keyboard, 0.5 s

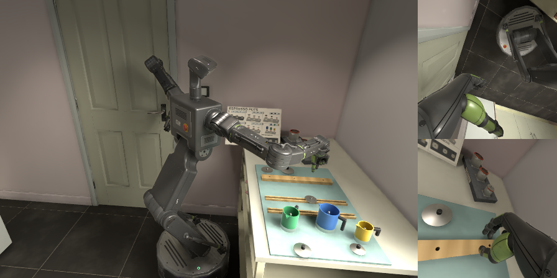R 581 685 1125, 1 100 1, 56 -1 83, 26, tips 15 27 124, 24 67 125, 6 67 125, -10 41 66, -21 39 60. L -280 623 1575, -51 30 -81, -3 -94 -33, 96, tips 15 12 123, 21 -106 124, 4 -106 125, -13 -107 122, -28 -104 102. Base. Camera 785, 1 42 91, 100 -2 0

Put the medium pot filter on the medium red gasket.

R> a44 f14 s108 q17
